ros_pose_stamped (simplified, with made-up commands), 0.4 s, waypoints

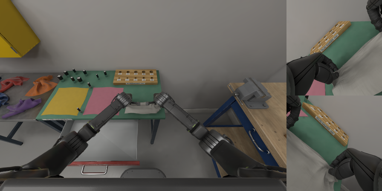R 564 -87 851, 1 1 -100, 100 1 1, 0, tips 14 33 104, 18 46 106, 3 44 105, -11 39 103, -23 40 92. L 562 92 850, 1 0 -100, -100 0 -1, 1, tips 13 -37 102, 18 -49 105, 4 -52 104, -11 -46 102, -23 -49 92. Base. Head 0 52. Camera 129 0 1496, 61 0 -79, 0 -100 0
right_pose: {position: {x: 0.5642, y: -0.0866, z: 0.8515}, orientation: {x: 0.703, y: 0.711, z: 0.006, w: 0.003}}
right_gripper: {position: 0.0000}
right_thumb: {thumb_x: 0.0144, thumb_y: 0.0333, thumb_z: 0.1038}
right_index: {index_x: 0.0176, index_y: 0.0456, index_z: 0.1059}
right_middle: {middle_x: 0.0034, middle_y: 0.0444, middle_z: 0.1051}
right_ring: {ring_x: -0.0107, ring_y: 0.0388, ring_z: 0.1025}
right_little: {little_x: -0.0232, little_y: 0.0404, little_z: 0.0916}
left_pose: {position: {x: 0.5619, y: 0.0923, z: 0.8502}, orientation: {x: -0.709, y: 0.705, z: -0.002, w: 0.005}}
left_gripper: {position: 0.0012}
left_thumb: {thumb_x: 0.0134, thumb_y: -0.0367, thumb_z: 0.1024}
left_index: {index_x: 0.0178, index_y: -0.0486, index_z: 0.1051}
left_middle: {middle_x: 0.0036, middle_y: -0.0523, middle_z: 0.1040}
left_ring: {ring_x: -0.0107, ring_y: -0.0463, ring_z: 0.1019}
left_little: {little_x: -0.0235, little_y: -0.0486, little_z: 0.0918}
base: {forward: 0.0000, left: 0.0000, turn_left: 0.000}
head: {pan: 0.000, tilt: 0.908}

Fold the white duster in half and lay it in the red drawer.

right_pose: {position: {x: 0.5701, y: -0.0867, z: 0.8486}, orientation: {x: 0.703, y: 0.711, z: 0.000, w: 0.002}}
right_thumb: {thumb_x: 0.0145, thumb_y: 0.0461, thumb_z: 0.0988}
right_index: {index_x: 0.0168, index_y: 0.0363, index_z: 0.1023}
right_middle: {middle_x: 0.0040, middle_y: 0.0407, middle_z: 0.1036}
right_ring: {ring_x: -0.0107, ring_y: 0.0387, ring_z: 0.1025}
right_little: {little_x: -0.0231, little_y: 0.0404, little_z: 0.0916}
left_pose: {position: {x: 0.5680, y: 0.0926, z: 0.8473}, orientation: {x: -0.709, y: 0.705, z: 0.000, w: 0.003}}
left_gripper: {position: 0.0000}
left_thumb: {thumb_x: 0.0144, thumb_y: -0.0443, thumb_z: 0.0993}
left_index: {index_x: 0.0171, index_y: -0.0404, index_z: 0.1020}
left_middle: {middle_x: 0.0037, middle_y: -0.0525, middle_z: 0.1042}
left_ring: {ring_x: -0.0107, ring_y: -0.0461, ring_z: 0.1018}
left_little: {little_x: -0.0236, little_y: -0.0485, little_z: 0.0918}
base: {forward: -0.0001, left: 0.0000, turn_left: 0.000}
head: {pan: -0.002, tilt: 0.908}
